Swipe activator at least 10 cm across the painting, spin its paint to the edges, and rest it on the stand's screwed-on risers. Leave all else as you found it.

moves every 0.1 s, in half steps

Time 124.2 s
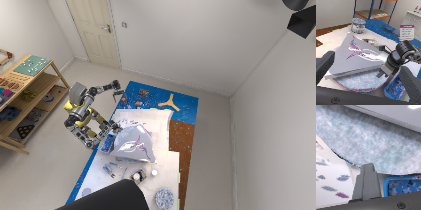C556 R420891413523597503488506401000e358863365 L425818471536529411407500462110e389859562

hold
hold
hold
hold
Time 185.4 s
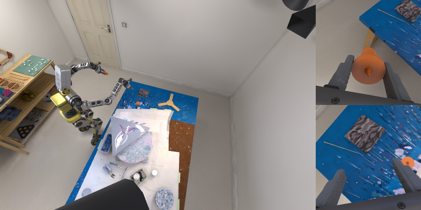C556 R442863566542585532560500420080e385841490 L346855615560577521533500406049e249844614

B571504560
B571504560
B571504560
B570504560
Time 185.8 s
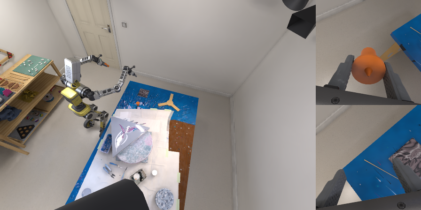C556 R444863624536585539574500432080e402841539 L341855654555577532550500413048e246844636

B568504558
B566503556
B563503554
B560503551
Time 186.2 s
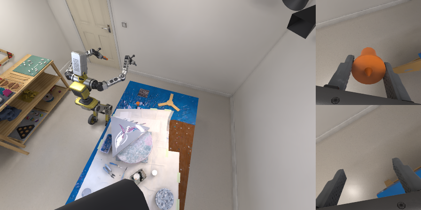C556 R436863678528585544584500446080e410841586 L330855690549577541564500423048e239844655

B556503547
B551502543
B546501539
B541501535
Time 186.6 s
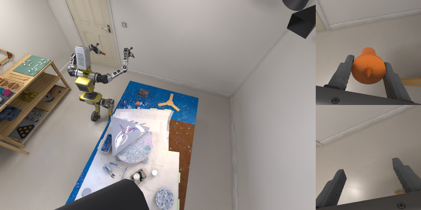C556 R424863718522585548591500458080e410841624 L317855716543577548574500433048e232844669

B536501530
B529501525
R501498499 B522500519
R503498497 L503498497 B516500514
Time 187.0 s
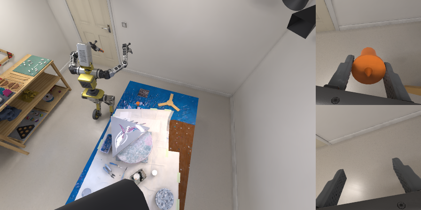C556 R414863741518585549594500466080e408841646 L308855730539577551579500439048e227844676

R503498497 B510500508
hold
B503500497
B507500493
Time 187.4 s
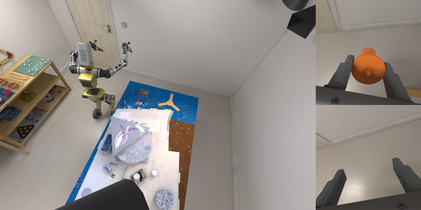C556 R413863745518585550594500467080e408841650 L307855732538577551580500440048e226844678

B513500489
B518500485
R500502500 B523500480
R501502499 L503500500 B527499476
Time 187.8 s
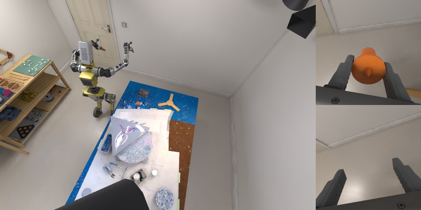C556 R421863747520585549593500463080e412841652 L314855739541577550577500436048e231844689

R503502500 B531499472
B536499469
R500500500500502500500 B540499465
B544498461
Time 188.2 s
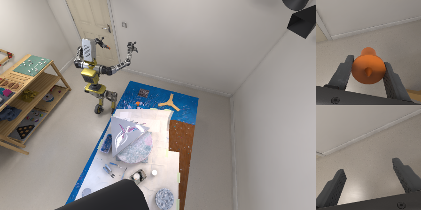C556 R438863750525585547588500453080e420841657 L331855753545577545571500429048e244844710

B547498458
R503500500 B551498455
B554498452
B557497449
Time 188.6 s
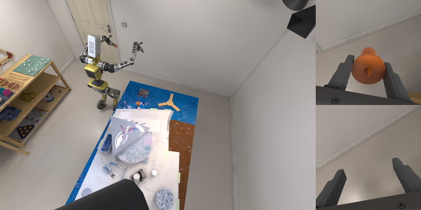C556 R463863751531585543581500441080e432841662 L358855769551577539560500420048e266844739

R501502499 B560497446
B563497444
B566497442
B568496440
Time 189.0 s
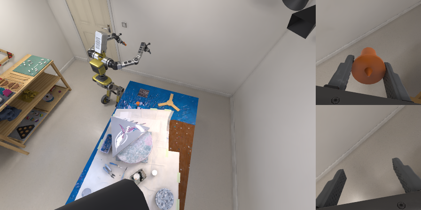C556 R495863748538585537570500428080e449841665 L394855784557577529546500411048e298844770

B569496438
L503500497 B570496437
L501500499 B572496436
B573495436
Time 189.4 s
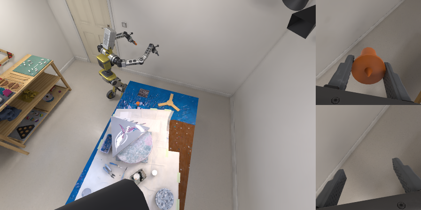C556 R529863739544585529555500416080e468841666 L437855793562577518527500404048e340844798

B573495435
B573496435
B573496435
L500500500499500499500 B573496435
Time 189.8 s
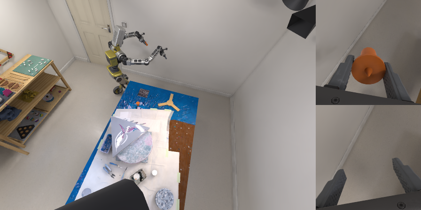C556 R561863722549585519537500407080e487841663 L482855794564577505508500400048e388844818

B573495435
B572495436
B570496438
B568497440
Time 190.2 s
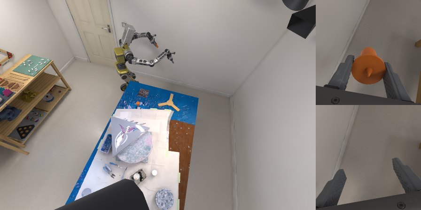C556 R590863699552585509518500402080e505841656 L526855785564577492488500401048e439844828

B566497441
B564496443
B562496445
B559497447
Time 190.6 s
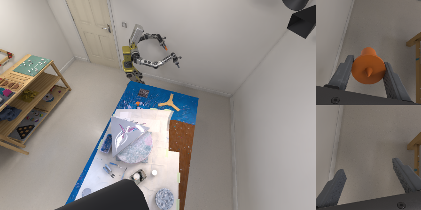C556 R611863675553585500500500400080e520841647 L564855770561577481471500404048e485844828

B556498450
B553498453
L499498501 B549498456
R500500500 B546498460
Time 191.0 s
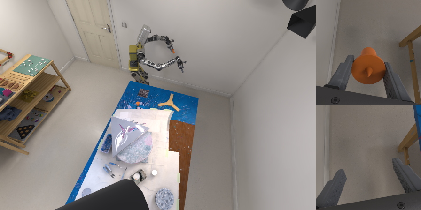C556 R625863652552585492485500401080e531841638 L592855754558577472457500410048e523844822

B542499463
B538499466
B533499470
B529499475
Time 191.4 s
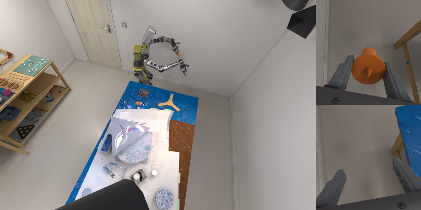C556 R633863634551585487475500403080e538841630 L611855739555577466447500415048e549844814

R499498501 B524500479
R500498503 B520500482
R500498503 L497500503 B515500486
L499500501 B510500491
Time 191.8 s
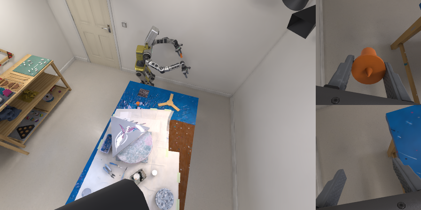C556 R636863625550585484469500405080e541841626 L620855730553577463443500418048e563844809

B506500495
B504500498
B510500497
B521500494
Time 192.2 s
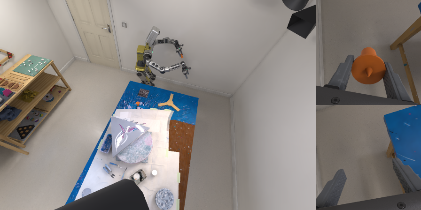C556 R638863623550585483468500405080e543841625 L623855729552576462442500419048e567844808

B533500491
B543499489
R503502500 B552499486
B558499484
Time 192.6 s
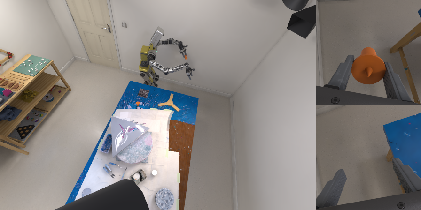C556 R652863615550585482465500406080e557841621 L640855722551576461439500421048e587844803

B562499483
B564499483
B564499483
B561499483
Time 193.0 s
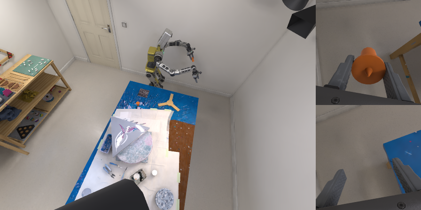C556 R674863603548585479460500408080e579841614 L668855710549577458435500424048e619844794

B557499484
B550499486
B542500489
B532500491
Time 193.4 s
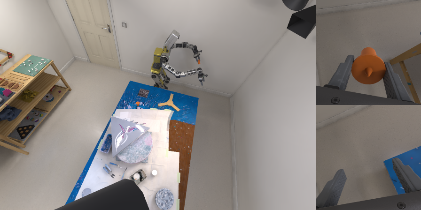C556 R691863592547585477456500410080e597841607 L690855699547577456432500427048e644844785

B520500494
B509500497
hold
hold
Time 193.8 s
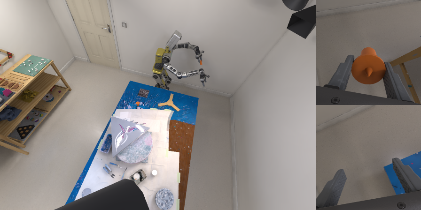C556 R695863589547585476455500411080e601841605 L695855696546577455431500428048e650844783

hold
hold
hold
B504500500
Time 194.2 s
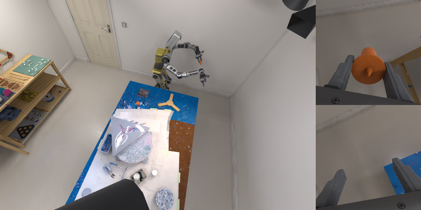C556 R695863589547585476455500411080e601841605 L695855696546577455431500428048e650844783

B513500501
B524500503
B535500504
B544500505
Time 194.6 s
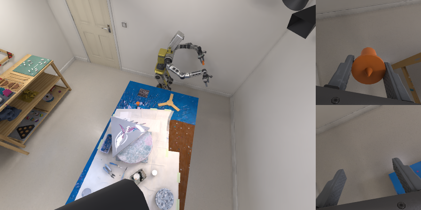C556 R707863588548585477456500410080e611841603 L706855695547576456432500427048e659844781

B551500506
B557501507
B562501507
B565500507
